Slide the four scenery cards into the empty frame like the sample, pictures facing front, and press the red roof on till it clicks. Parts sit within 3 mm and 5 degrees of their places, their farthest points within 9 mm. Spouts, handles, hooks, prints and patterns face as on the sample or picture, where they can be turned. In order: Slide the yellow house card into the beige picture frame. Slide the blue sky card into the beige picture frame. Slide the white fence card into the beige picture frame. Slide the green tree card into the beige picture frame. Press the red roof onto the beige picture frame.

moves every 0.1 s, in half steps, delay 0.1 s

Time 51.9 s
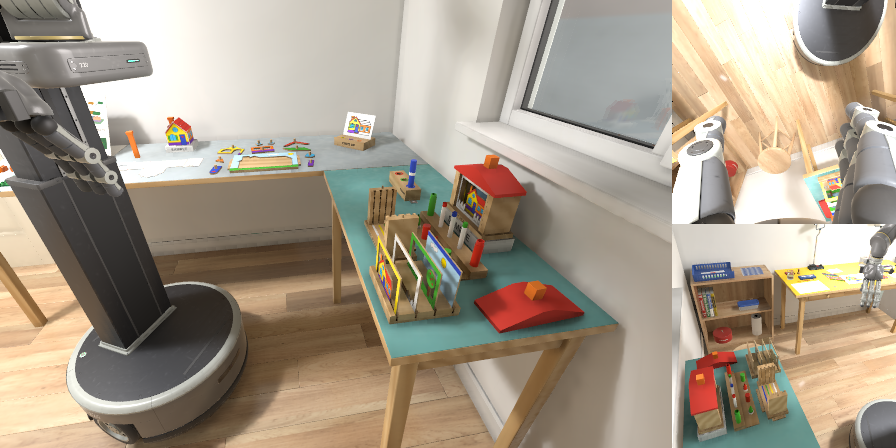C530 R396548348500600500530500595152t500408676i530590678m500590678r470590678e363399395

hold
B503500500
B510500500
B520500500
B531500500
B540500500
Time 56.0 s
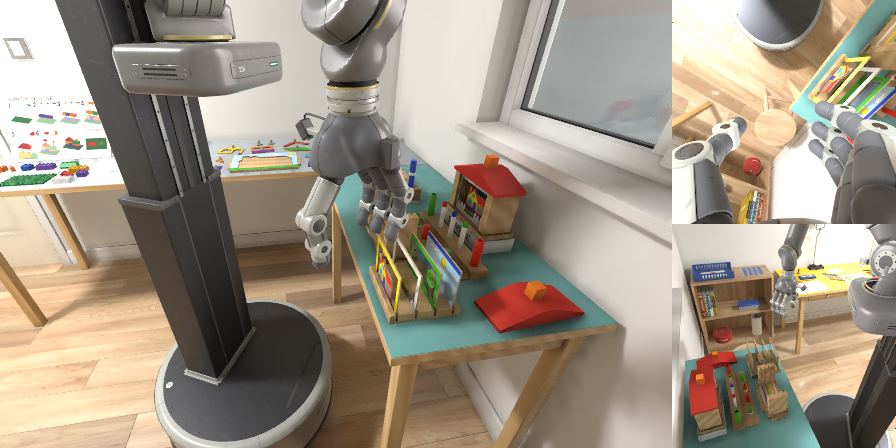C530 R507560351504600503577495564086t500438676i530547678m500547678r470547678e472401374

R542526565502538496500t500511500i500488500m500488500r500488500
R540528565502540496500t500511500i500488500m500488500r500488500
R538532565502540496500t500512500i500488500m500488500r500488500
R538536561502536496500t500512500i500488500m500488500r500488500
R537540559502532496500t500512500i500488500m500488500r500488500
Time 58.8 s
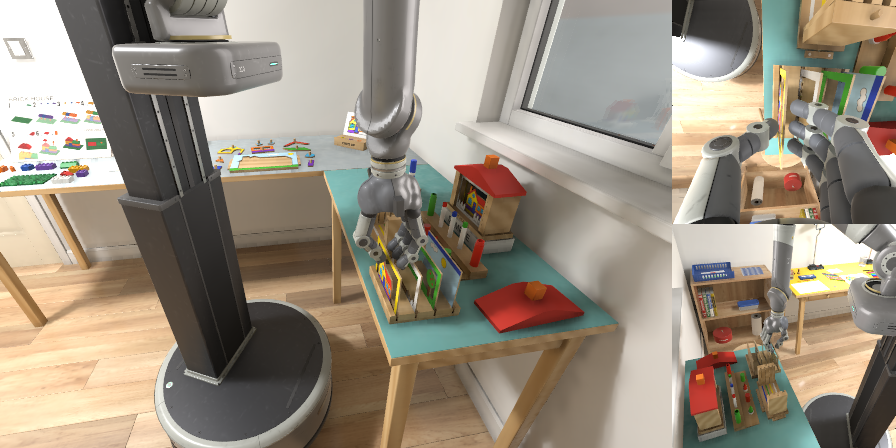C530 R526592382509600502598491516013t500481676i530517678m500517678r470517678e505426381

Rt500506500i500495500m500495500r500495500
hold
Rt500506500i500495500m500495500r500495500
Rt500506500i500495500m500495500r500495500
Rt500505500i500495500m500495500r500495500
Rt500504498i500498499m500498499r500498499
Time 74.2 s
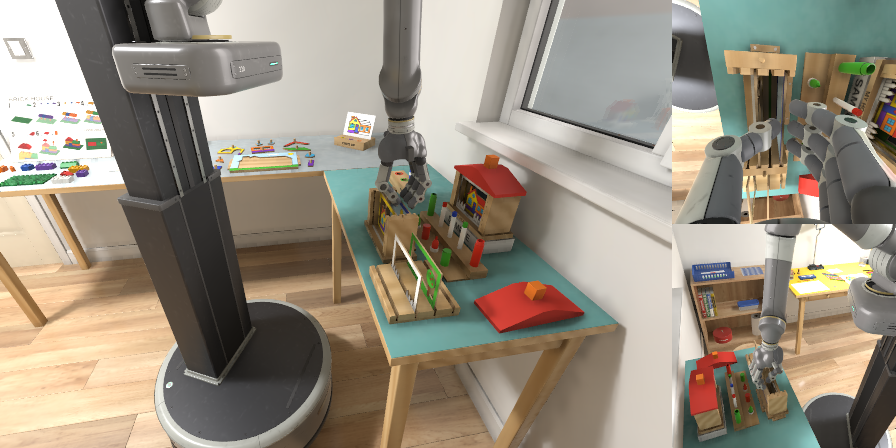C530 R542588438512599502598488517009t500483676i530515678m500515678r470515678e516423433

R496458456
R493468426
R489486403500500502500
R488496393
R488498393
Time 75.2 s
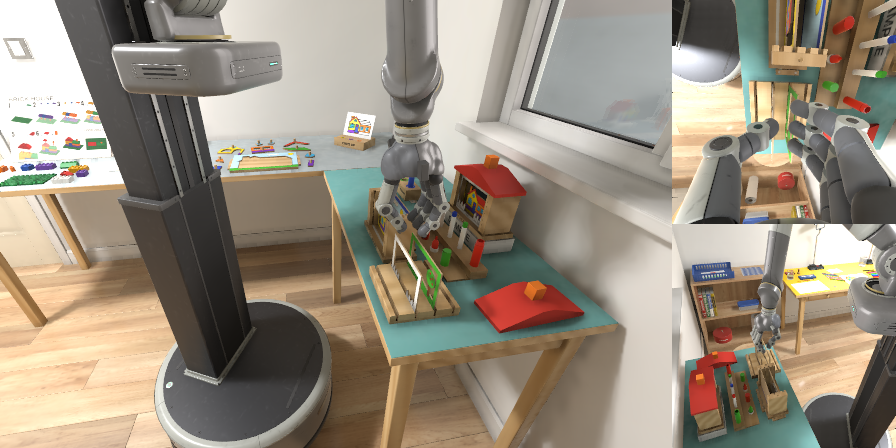C530 R537581391510599502598489517012t500481676i530517678m500517678r470517678e506416396

R497524462
R499520484
R499512494
R500506500
hold
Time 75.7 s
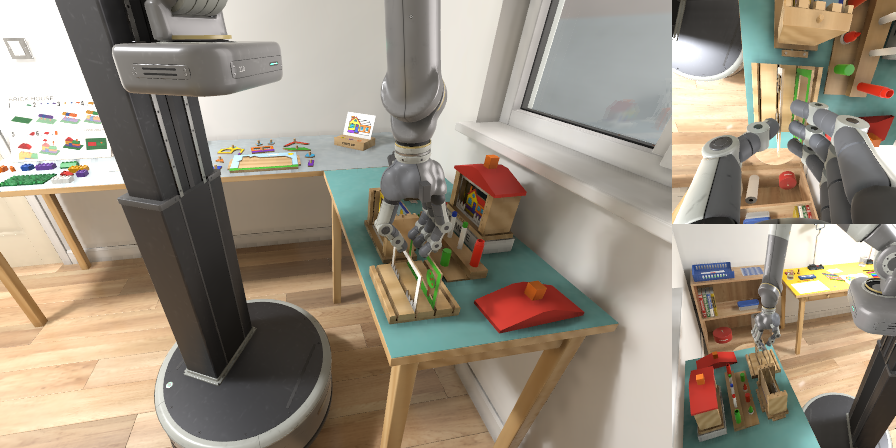C530 R536586384510599502598490517012t500481676i530517678m500517678r470517678e506421387

hold
hold
R496498500
R494498503500502498500
R496506502
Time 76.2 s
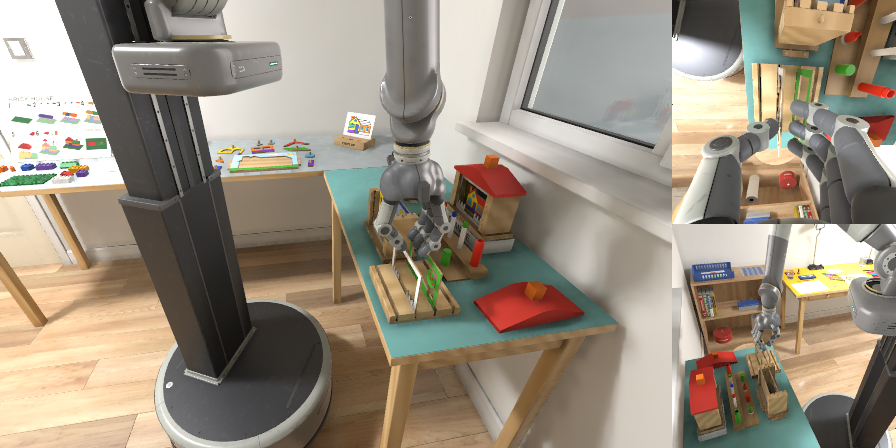C530 R536586384510599502598489517012t500481676i530517678m500517678r470517678e506421387

R498514500500500498500
R500520500
R500524500
R500520500
R500512498
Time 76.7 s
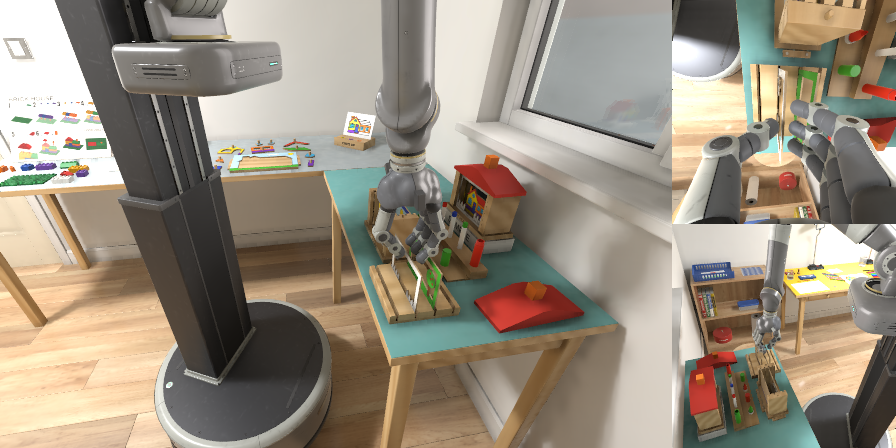C530 R535591384512599502598488516012t500481676i530517678m500517678r470517678e507425385

R500504498
hold
hold
Rt500505500i500496500m500496500r500496500
hold
Rt500505500i500496500m500496500r500495500
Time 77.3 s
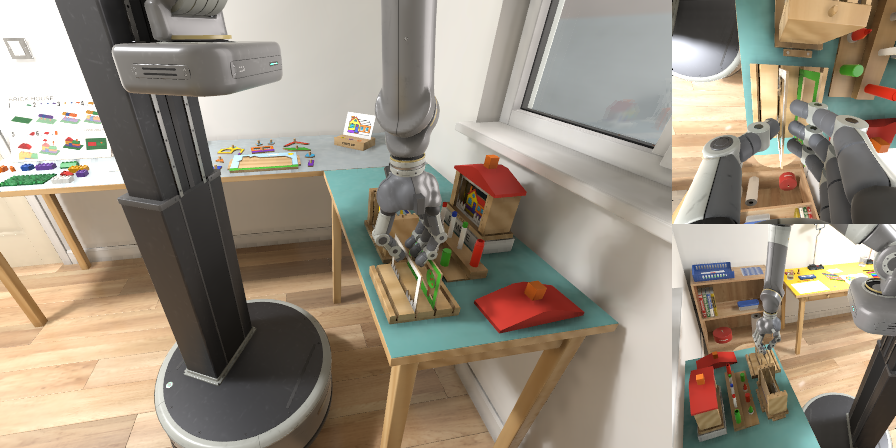C530 R535592384512599502598488516009t500483676i530515678m500515678r470515678e508426385

Rt500505500i500495500m500495500r500495500
Rt500505500r500495500
Rt500505500i500495500m500495500r500495500
Rt500504498i500498499m500498499r500498499
Rt500513493i500494497m500494497r500494497
Rt500521488i500490495m500490495r500490495
Rt500523488i500488495m500489495r500488495
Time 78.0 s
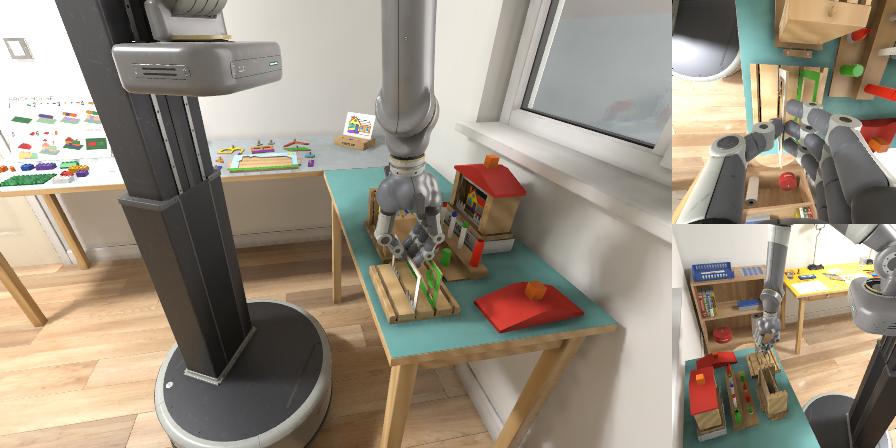C530 R535592384512599502598488516000t500488676i530510678m500510678r470510678e508426385

R500494500m500488495r500488495
R500484500i500488495
R498464500
R498442500
R500422500
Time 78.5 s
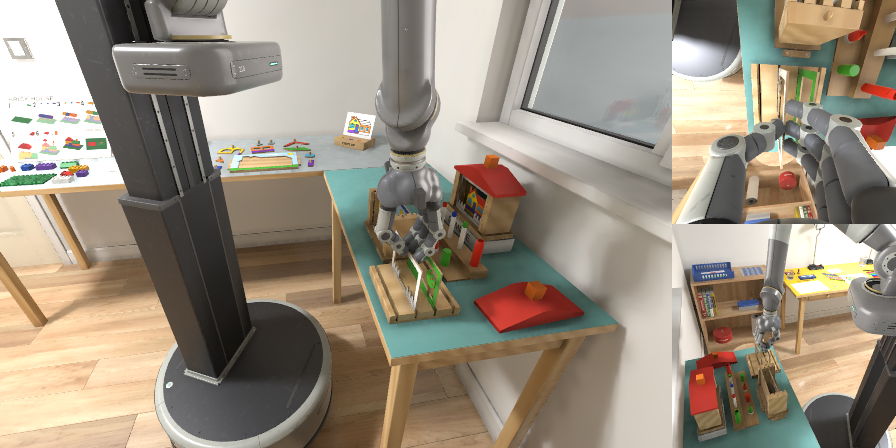C530 R535588384512599502598488516000t500489675i530510678m500510678r470509678e506423386

R498406502
R497406514e450424551
R495416533e457432562
R493434559e466446565
R491454581
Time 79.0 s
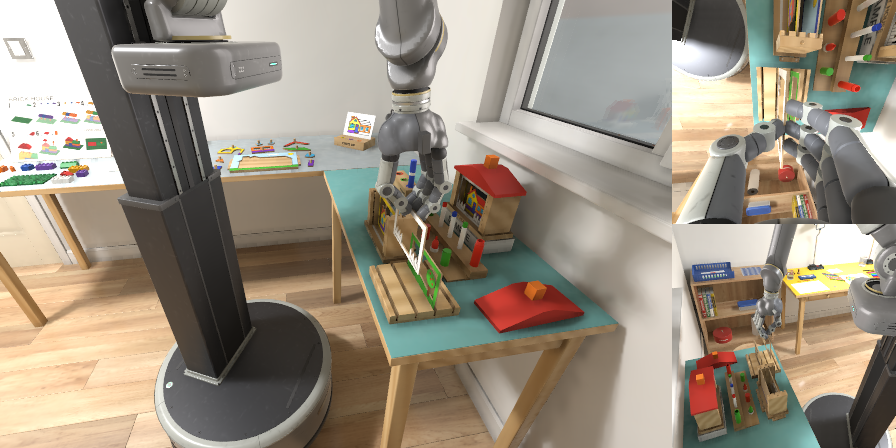C530 R535564387512599502598488516000t500489675i530510678m500510678r470509678e493403397

R488472595
R489488601
R489496603
R489500603
R489502599
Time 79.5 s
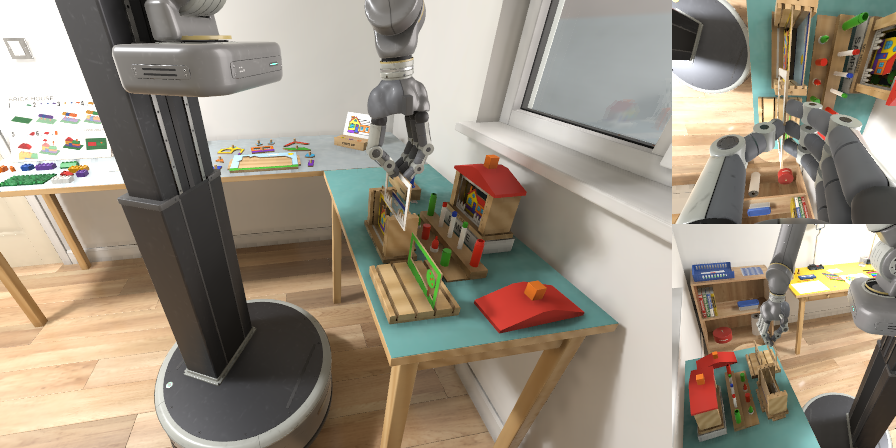C530 R532557413512599502598488516000t500489675i530510678m500510678r470509678e490396416

R490506591
R490510573
R492516549
R496516526
R501512510
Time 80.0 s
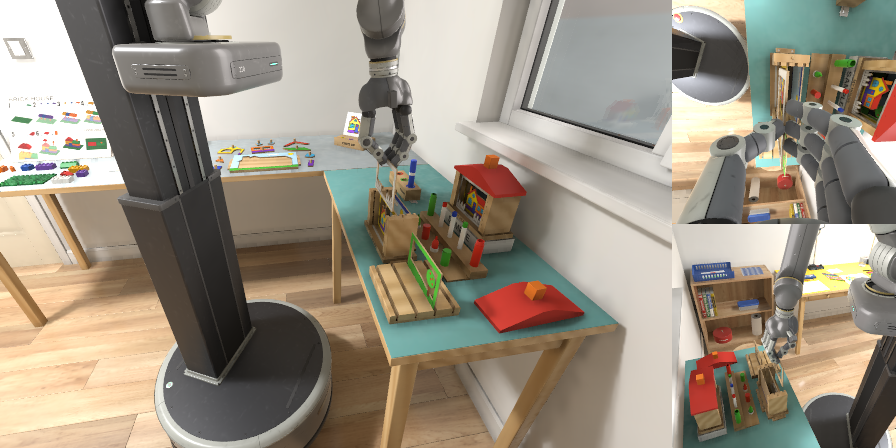C530 R529560435512599502598488516000t500489675i530510678m500510678r470509678e492397434

R500506502
hold
hold
R500500500
hold
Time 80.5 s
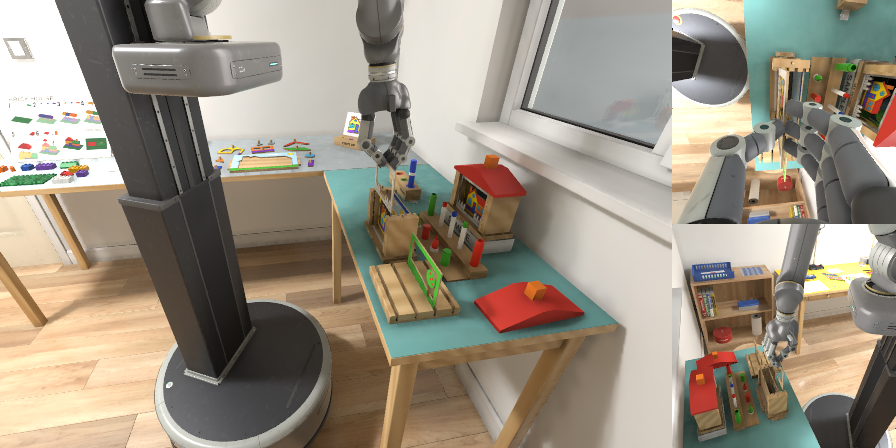C530 R529561436512599502598488516000t500489675i530510678m500510678r470509678e493398433

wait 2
R498502500500498500500
R498506500
R498508500500498500500
R500508500
R500510500
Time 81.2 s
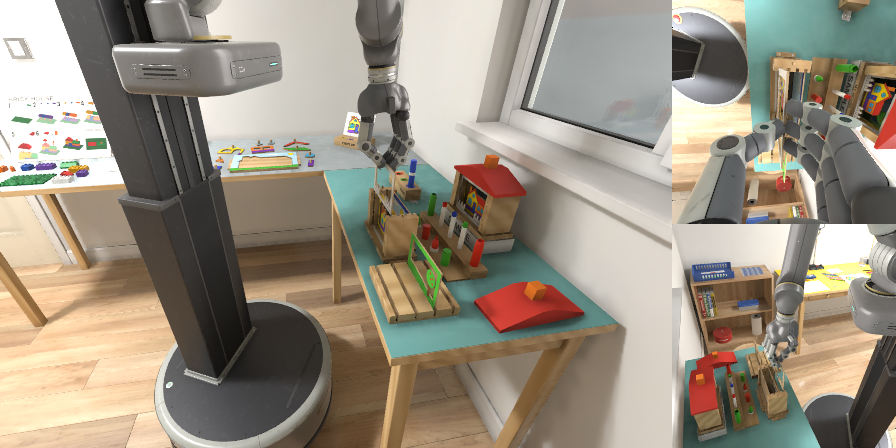C530 R529563436512599502598488518000t500489675i530510678m500510678r470509678e494399433

R500512498
R500514498
R500520500
R500530500
R500540500
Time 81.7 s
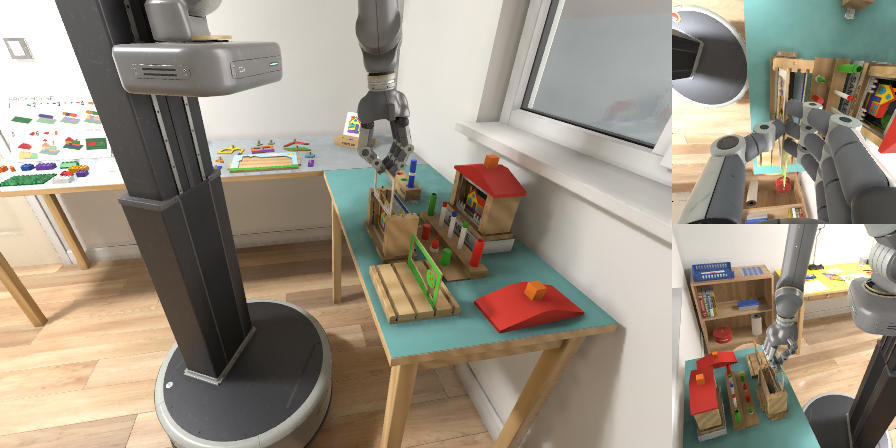C530 R529566436512599502598488518000t500489675i530510678m500510678r470509678e498402432

R500550500
R500558500
R498558500
R500554500
R500540498
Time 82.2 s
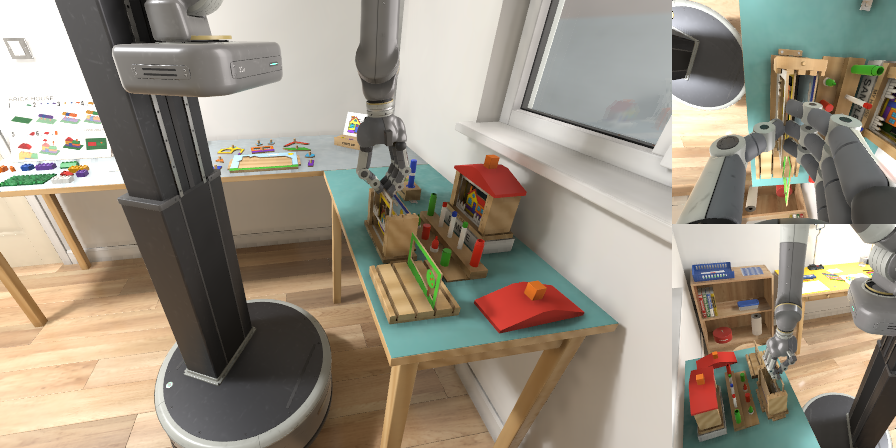C530 R529580436511599502598489518000t500489675i530510678m500510678r470509678e509414430

R500526500
hold
R498502500
hold
hold
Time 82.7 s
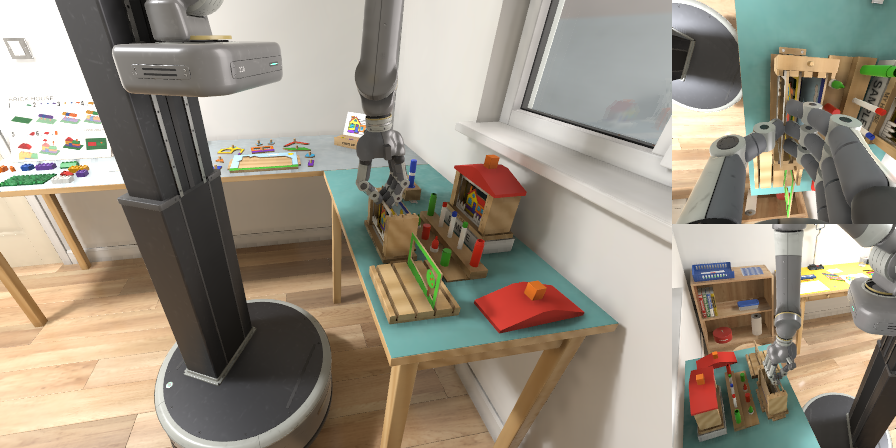C530 R529587436512599502598488517000t500489675i530510678m500510678r470509678e514420429

Rt500516492i500491496m500491496r500490496
R500498500t500506498i500497499m500497499r500497499
Rt500499500i500501500m500501500r500501500
R500498500t500498500i500502500m500502500r500502500
Rt500497500i500503500m500503500r500503500
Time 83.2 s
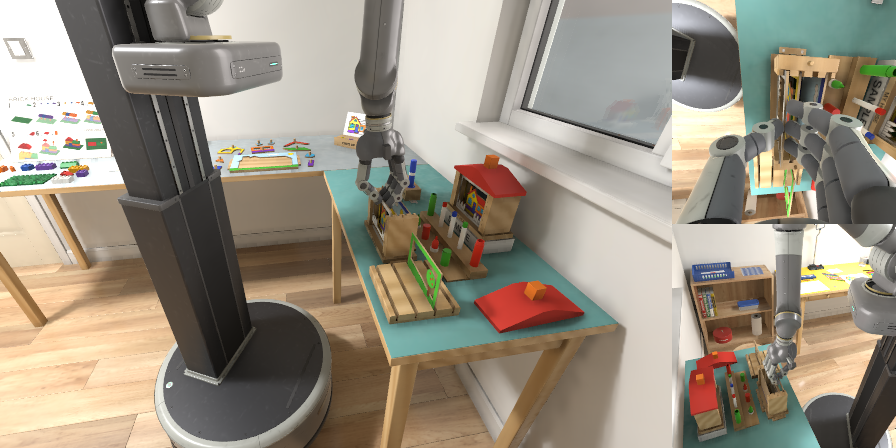C530 R529587436512599502598488518001t500487676i530511678m500511678r470511678e514419429

R500496500t500496500i500504500m500504500r500504500
R500488498t500495500i500505500m500505500r500505500
R501480494
R508474475t500497500i500502500
R518474450
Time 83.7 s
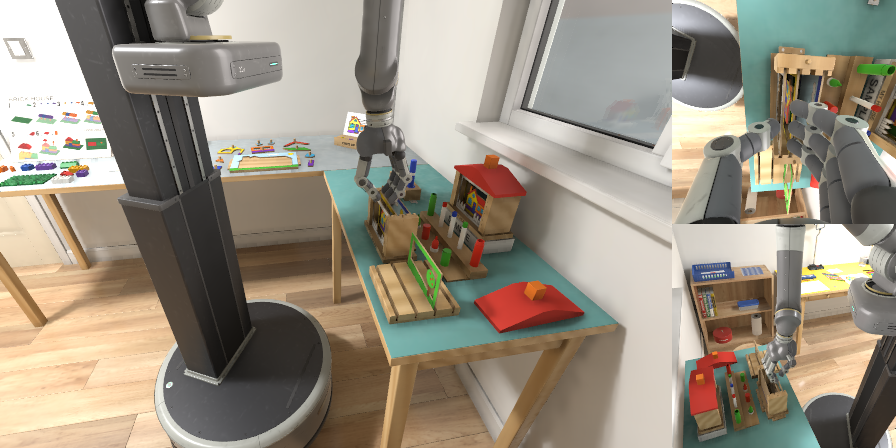C530 R529583435512599502598488518011t500482676i530517678m500516678r470516678e512417429

R525482425
R532492409
R531500401
R533500401500502502500
R533500401
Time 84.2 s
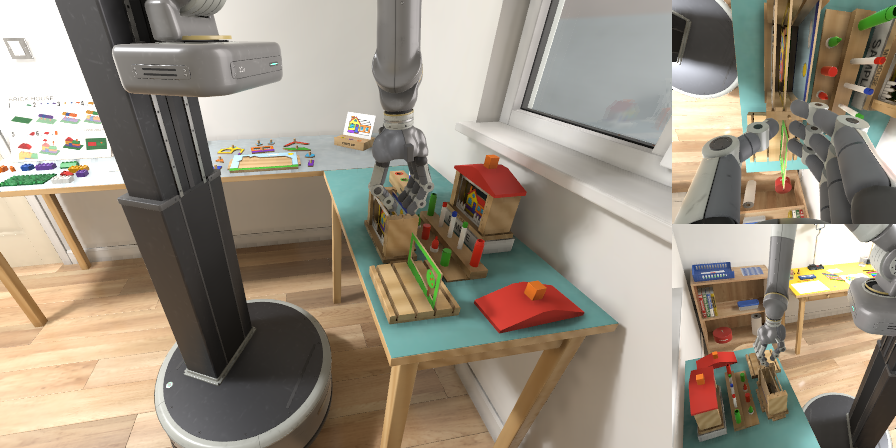C530 R536580413511599502598489517013t500481676i530517678m500517678r470517678e509414412

R533502403
R530508409
R527514421
R519520444
R511524469
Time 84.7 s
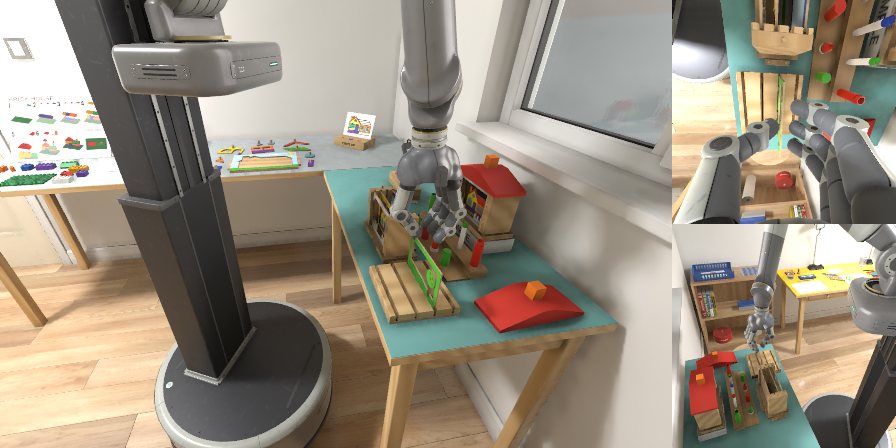C530 R545582388511599502598489517013t500481676i530517678m500517678r470517678e507419394

R505520488
R502512498
hold
hold
hold
R500506500
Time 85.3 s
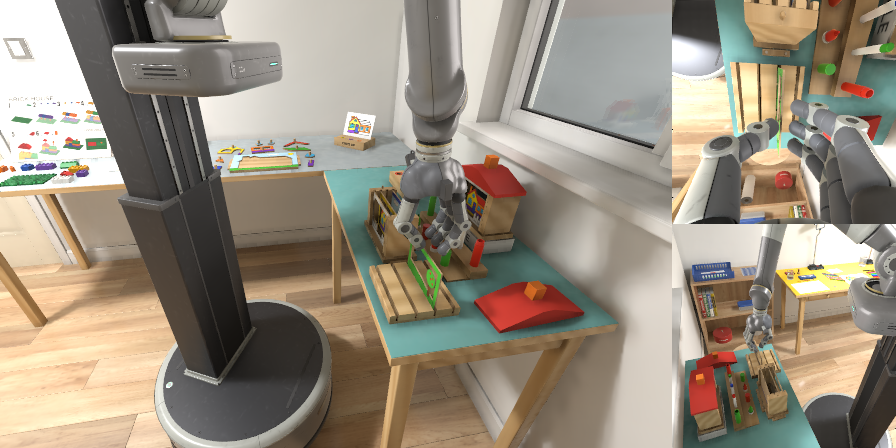C530 R546586386511599502598489517013t500481676i530517678m500517678r470517678e509423391

R498514500500502500500
R498522500
R498524500
R500520500
R500512500
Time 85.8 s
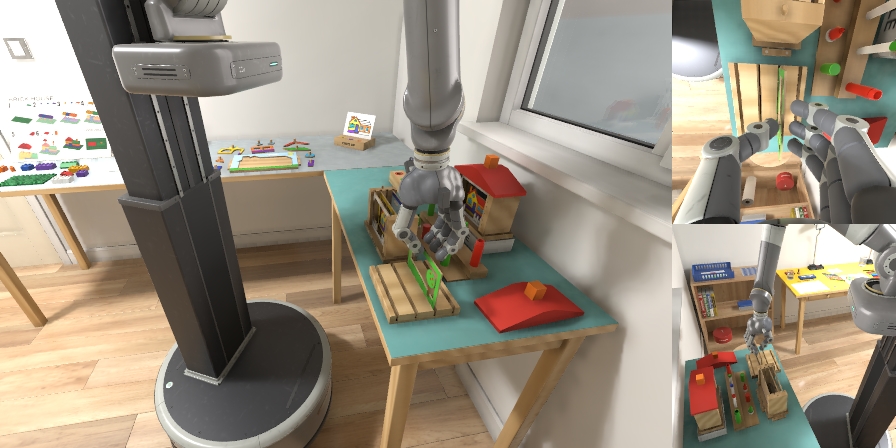C530 R546590386511599502598489516013t500481676i530517678m500517678r470517678e511427390

R500504500
hold
R500500500
hold
Rt500505500i500496500m500496500r500496500
Ri500495500m500495500r500495500
Rt500505500i500495500r500495500
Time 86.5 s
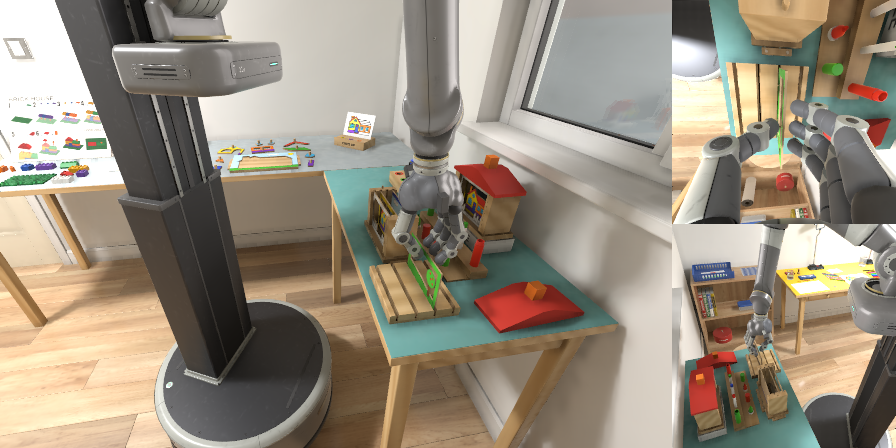C530 R546592386511599502598489516011t500482676i530516678m500516678r470516678e511428389

Rt500505500i500495500m500495500r500495500
Rt500505500i500495500m500495500r500495500
Rt500502500i500495500m500495500r500495500
Rt500505498i500498499m500498499r500498499
Rt500514493i500494497m500495497r500494497
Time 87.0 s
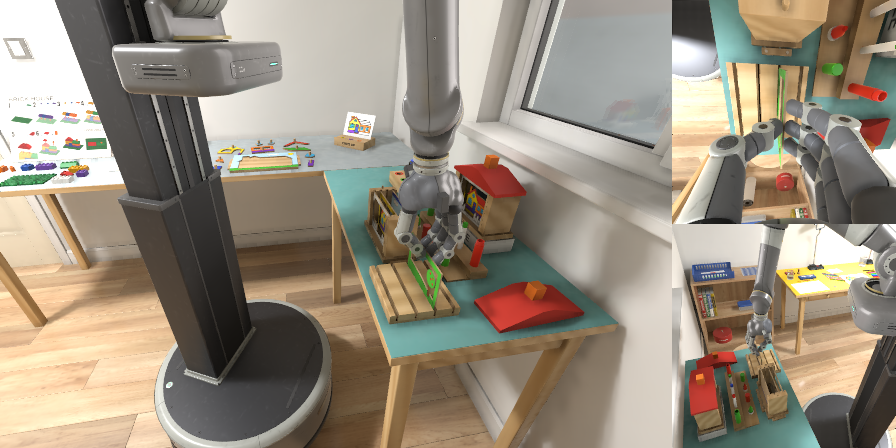C530 R546592386511599502598489516000t500487677i530510679m500510679r470510679e511428389

Rt500522488i500490495m500491495r500490495
Rt500523488i500489495m500489495r500488495
R500498500t500523488i500488494m500489495r500488494
R500488500
R500476500i500488495
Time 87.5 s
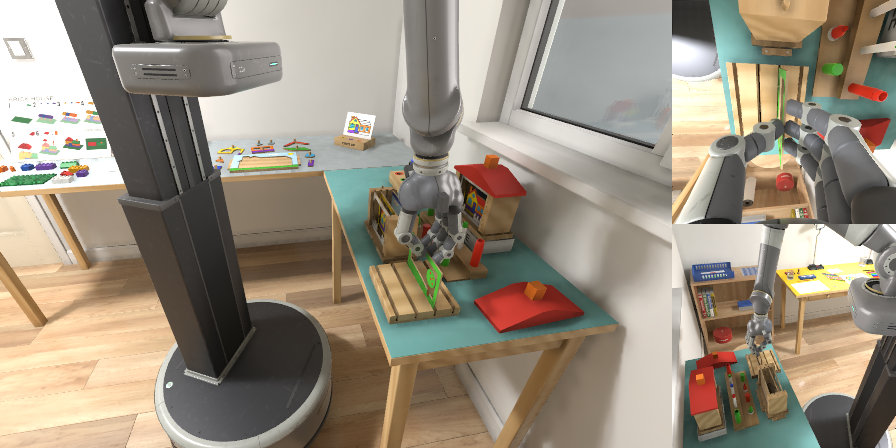C530 R546592386511599502598489516000t500489675i530509678m500509677r470509678e511428389

R500452500
R500430500
R498412500
R499404506
R496410524
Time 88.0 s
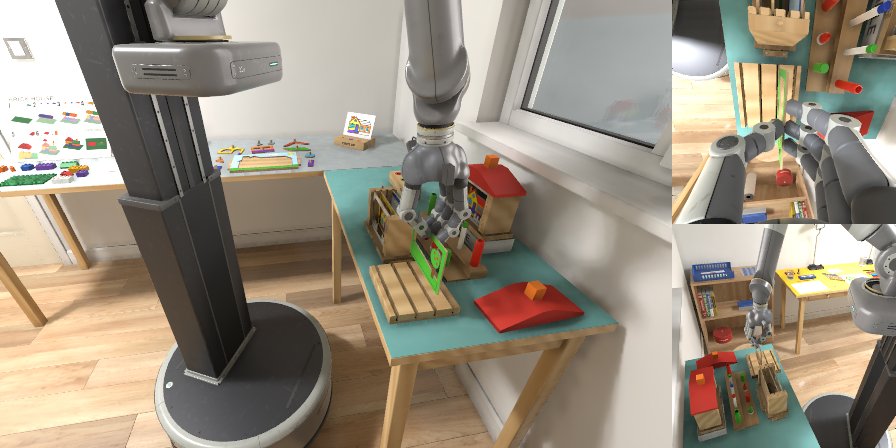C530 R546577386511599502598489516000t500489675i530509678m500509677r470509678e504416393

R492426545e463440558
R490446571e476454568
R488464589
R487482598
R485492602500498500500
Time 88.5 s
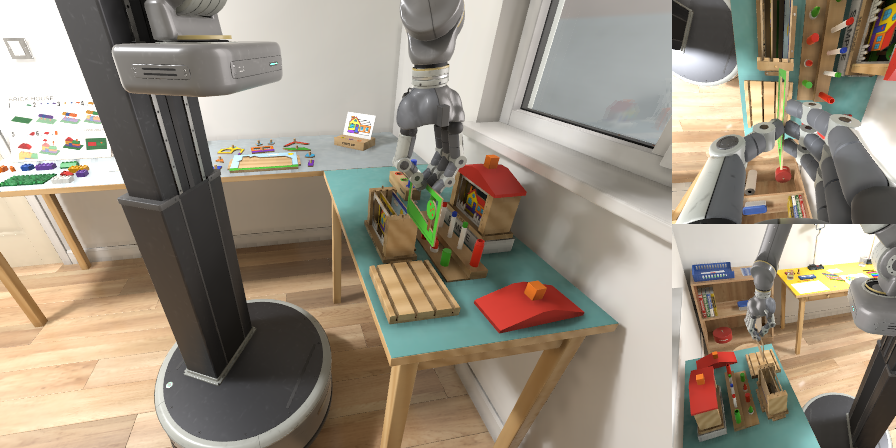C530 R543558400511599502598489516000t500489675i530509678m500509677r470509678e494400408

R485498602
R485502600
R486504596
R488506585
R491512561
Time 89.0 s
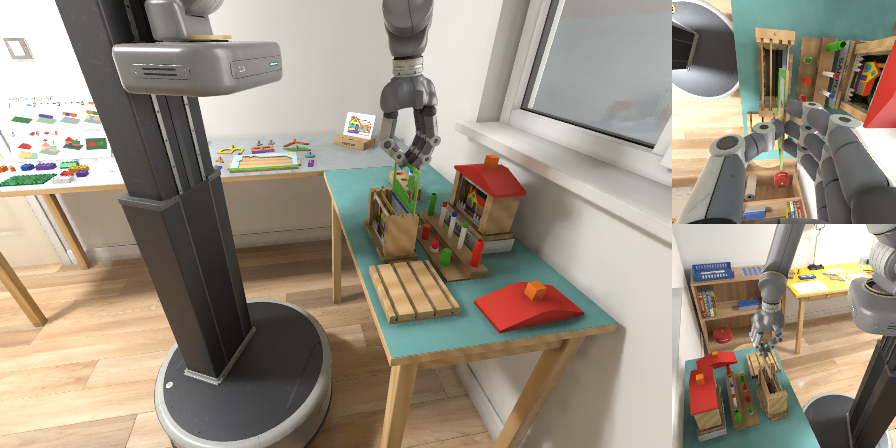C530 R539558428511599502598489517000t500489675i530509678m500509677r470509678e494398427

R495518537
R497516516
R499510506
hold
hold
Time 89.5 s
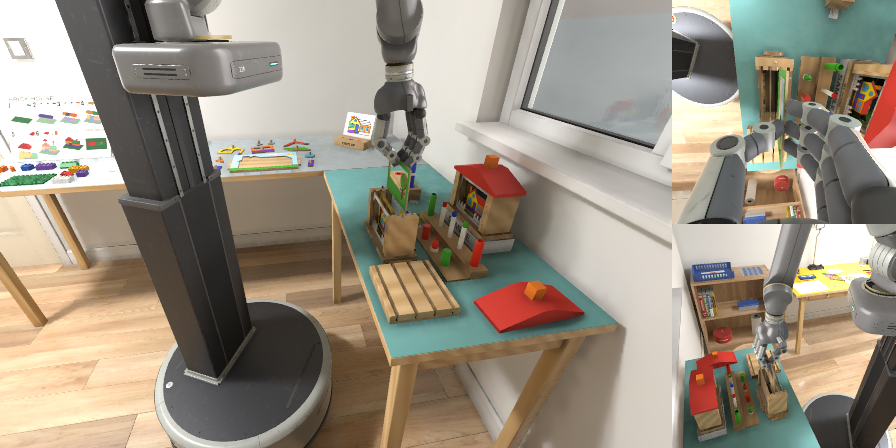C530 R538561438511599502598489517000t500489675i530509678m500509677r470509678e496400434

hold
R500502498504498500500
R500504498506498499500
R500506498504498500500
R500506500502498500500
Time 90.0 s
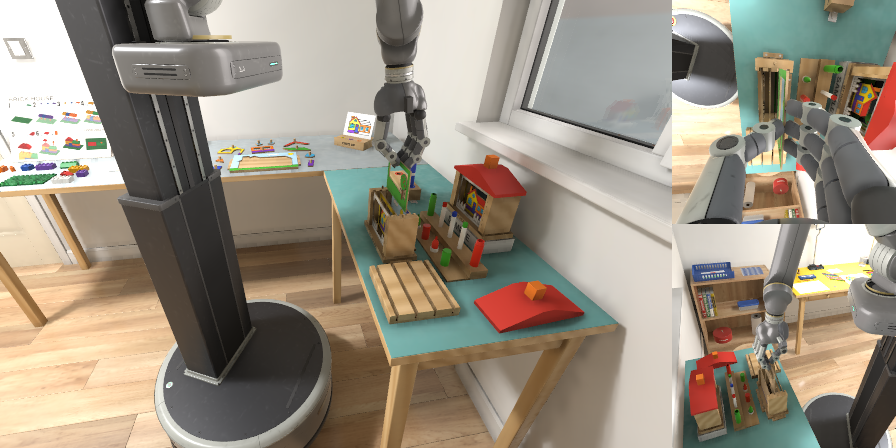C530 R538562438511599504598488517000t500489675i530509678m500509677r470509678e496400431

R500508502
R500512500
R500516500
R500520500
R498530502
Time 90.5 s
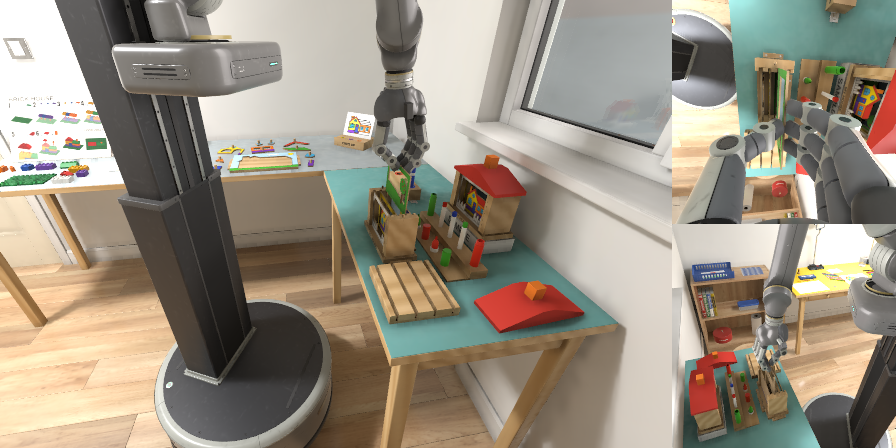C530 R538565437512599505598488518000t500489675i530509678m500509677r470509678e499402429

R498544504
R498558504500500500500
R495572509
R500564504t500514493
R500552500m500485494r500497499
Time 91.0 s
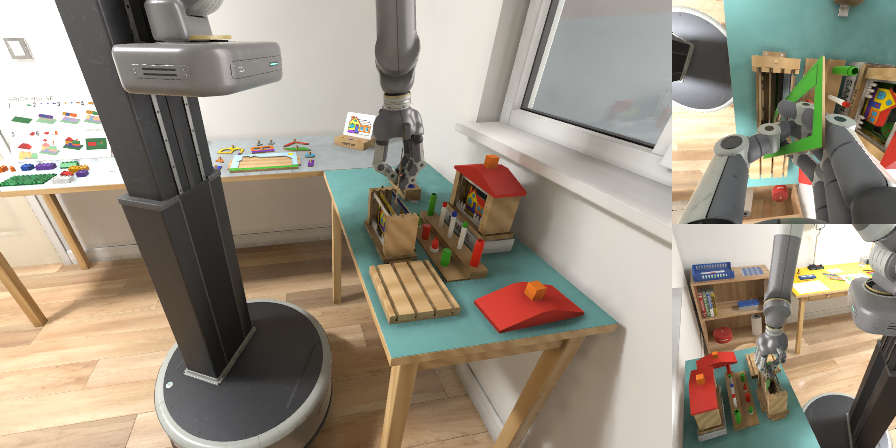C530 R538577438511599505598488518000t500498671i530499674m500512678r470500673e508412428

R496538498t500512493r500498500
R500524500t500512493
R500512500t500511494i500503501m500484494
Rt500513493i500504503m500482494
R498504502
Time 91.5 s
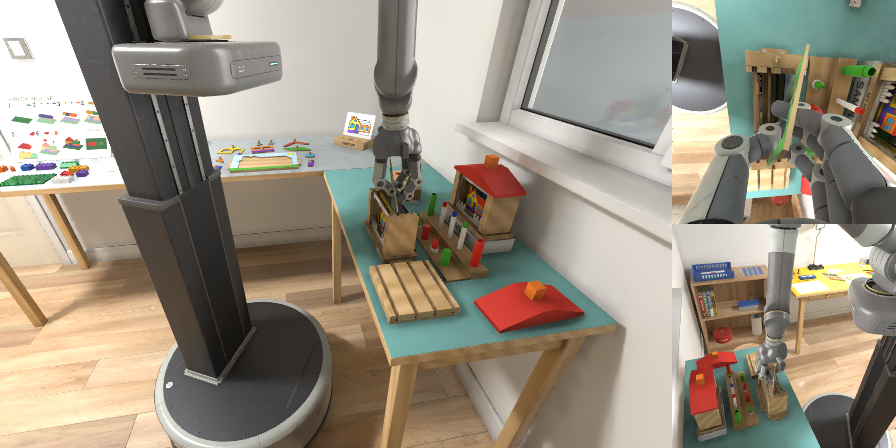C530 R538586437512599506598487518000t500498671i530493670m500514679r470498673e514420427

Ri500504503m500482493r500498499
Rt500513493i500504503m500481493r500497499
hold
R498502502t500506496i500509504m500486494r500503501
Rt500491501i500517506m500496497r500512503
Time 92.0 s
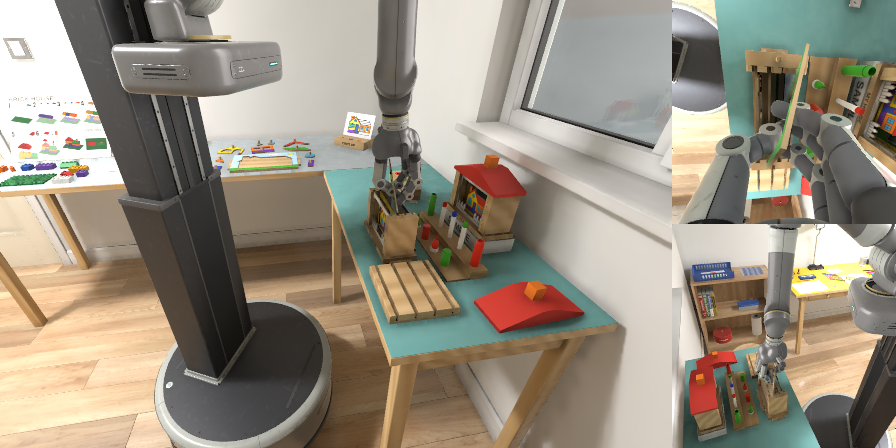C530 R538586437512599506598487518000t500499672i530493670m500515680r470498673e514420427

Rt500482504i500522508m500503499r500516504
Rt500483503i500523507m500505499r500515503
R500502504i500522507m500504500
R502502504t500494501i500522507
R502498504i500520507
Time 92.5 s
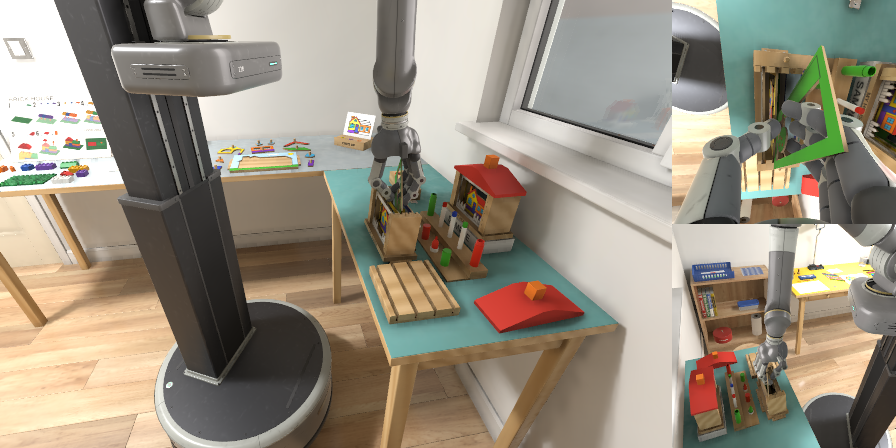C530 R538585437512599506598487518012t500482675i530508674m500518678r470515678e514419426

R502492504t500499501i500519506
R502482502i500519506
R500472502t500499502i500518505m500499500r500498500
R500474502t500500501
R500482502t500501500i500509502r500495499
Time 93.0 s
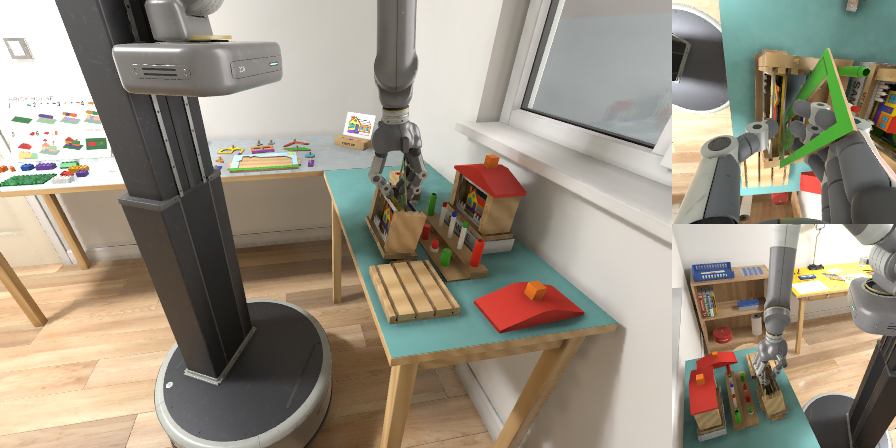C530 R538581438512599506598488518015t500480676i530522680m500518678r470520679e511416427

Ri500500501r500497499
Ri500489498r500499500
Ri500488497r500501500
Ri500491497
Rm500501500
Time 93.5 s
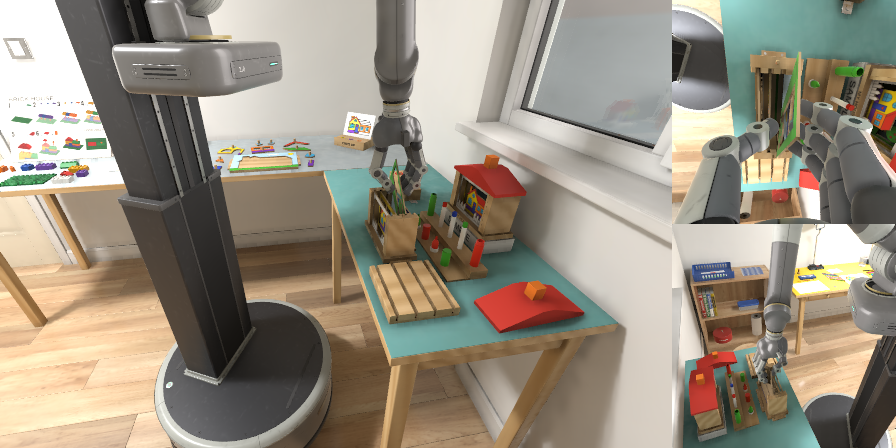C530 R538579438512599505598488518013t500481676i530522680m500517678r470516678e510414428

Rt500490504i500514504m500511503r500516504
Rt500469508i500544506m500534507r500549506
Rt500441504i500576495m500554504r500580494
Rt500441497i500580480m500558496r500577483
Rt500454492i500553480m500541493r500550480
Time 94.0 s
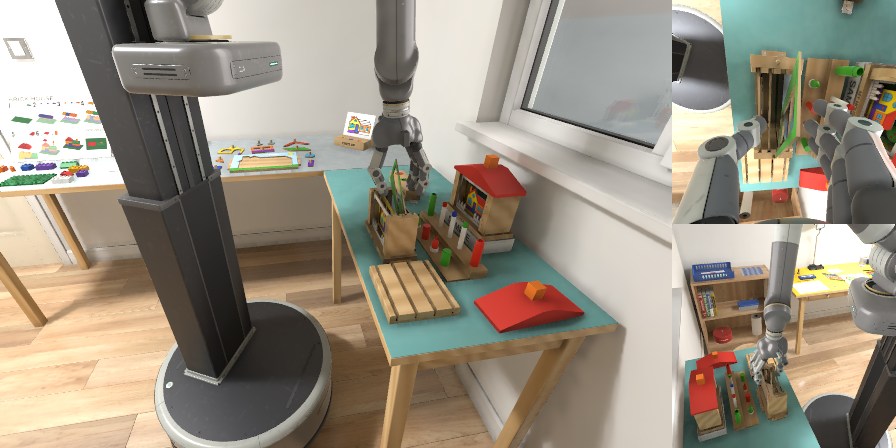C530 R538579438512599505598488518095t500441684i530577682m500560685r470580682e510414428

Rt500476493r500523486
Rt500488495i500515489r500515489
Ri500512491r500512491
Ri500508493r500507494
Rt500499500i500499501r500498502
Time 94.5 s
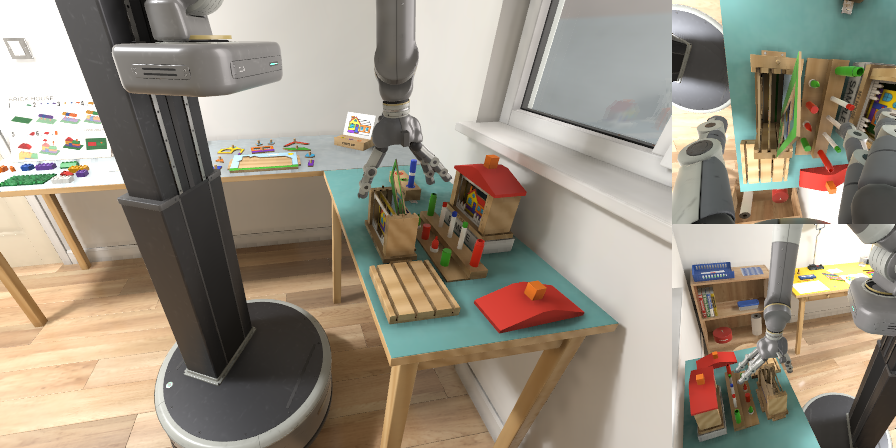C530 R538579438512599505598488518152t500409676i530621660m500590679r470621660e510414428

Ri500486510r500486510
Ri500474517r500475516
Ri500472516r500473515
Rr500481510
hold
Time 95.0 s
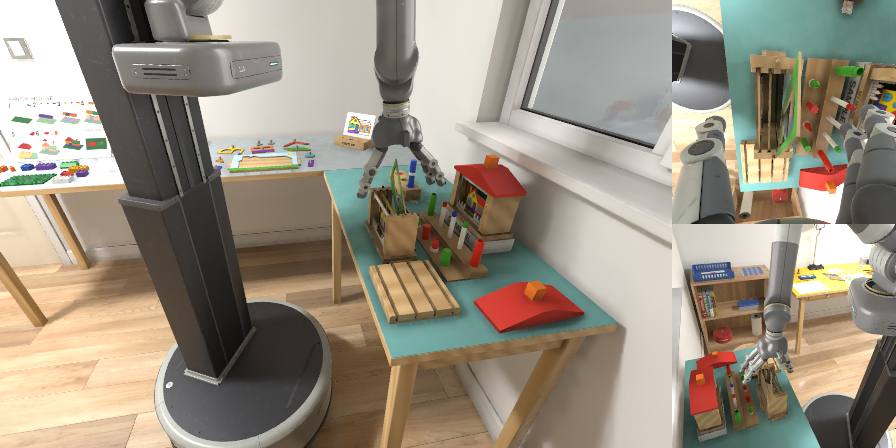C530 R538579438512599505598488518152t500407676i530600673m500590679r470600674e510414428

Rr500496502
hold
R500498498t500504500i500494501m500496500r500495500
R500498496502500500500t500512500i500487501m500489500r500488500
R499496494504500500500t500510499i500488500m500489499r500489499
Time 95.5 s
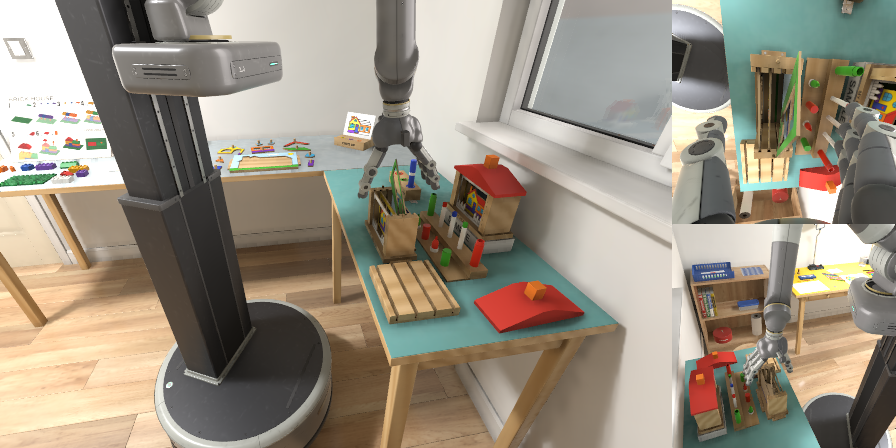C530 R538579438512599505598488518152t500411677i530587678m500587679r470587679e510414428

R499496492506500501500t500509499i500490499m500490499r500490499
R501496490510502501500t500507499i500490499m500490499r500489499
R501496490514502501500t500507499i500489500m500489500r500488500
R501494488518502500500t500507499i500488500m500488500r500487500
R501494488522502500500t500507499i500487500m500488500r500487500
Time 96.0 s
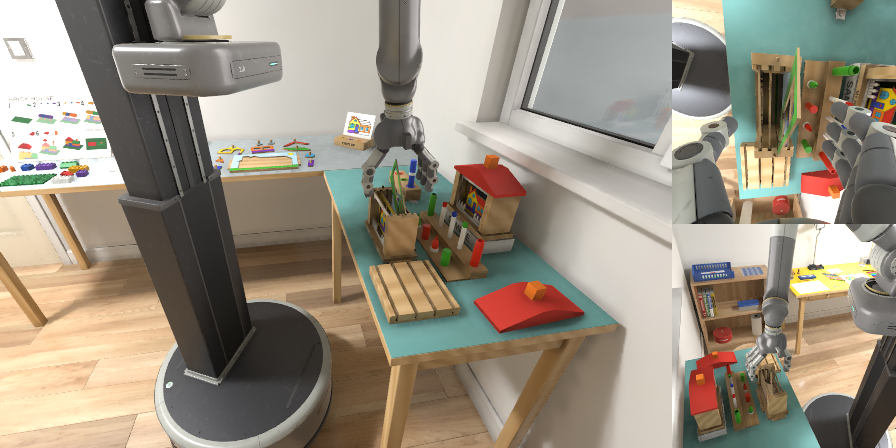C530 R538578436511598514598487516120t500425676i530568678m500568678r470567678e509414415

R501494486524502502500t500508500i500488500m500488500r500487500
R501492486524502502500t500509500i500488500m500488500r500487500
R503492486524502500500t500510500i500488500m500488500r500488500
R503494486526504500500t500510500i500488500m500488500r500488500
R501494486526504500500t500511500i500488500m500488500r500488500
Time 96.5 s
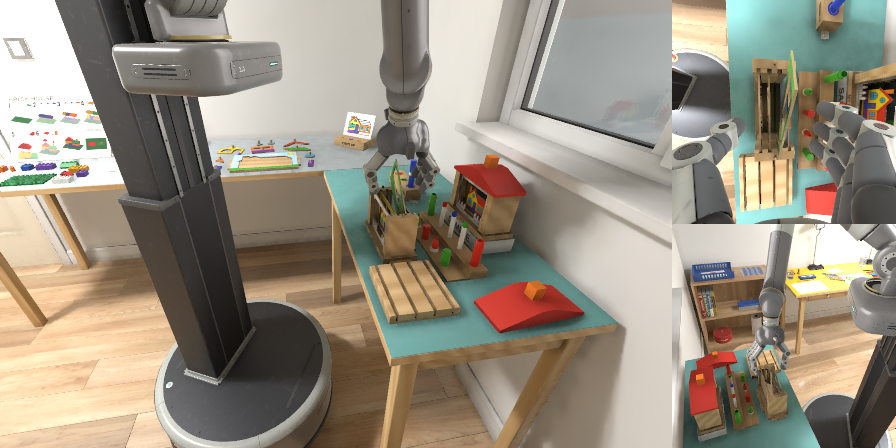C530 R538576433511593534598485511090t500437676i530549678m500550678r470548678e503419385

R501494486524504500500t500511500i500488500m500488500r500488500
R501494486524504502500t500511500i500488500m500488500r500488500
R501496486524504502500t500512500i500488500m500488500r500488500
R501496486524504500500t500512500i500488500m500488500r500488500
R501496488522502500500t500512500i500488500m500488500r500488500
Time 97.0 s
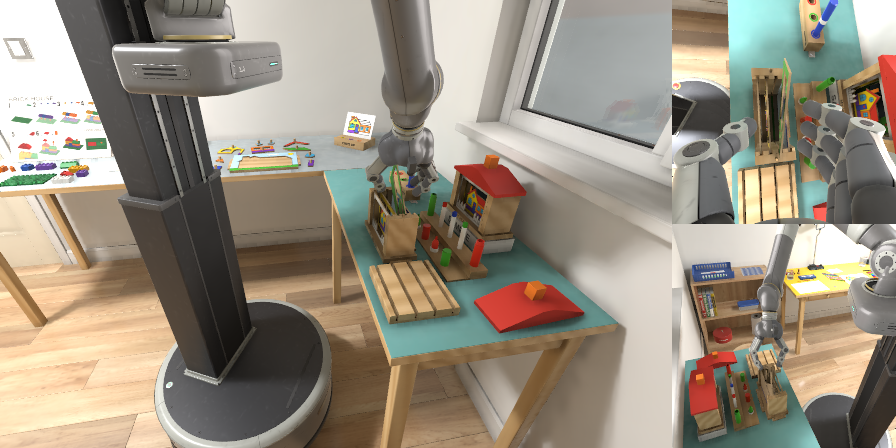C530 R539574429511584554599484504056t500452676i530531678m500531678r470529678e491432359

R499496490520502500500t500512500i500488500m500488500r500490500
R501496492516502501500t500512500i500495500m500495500r500495500
R499496494512502499500t500512500i500495500m500495500r500496500
R501496494508502499500t500512500r500498500
R499498494t500512500
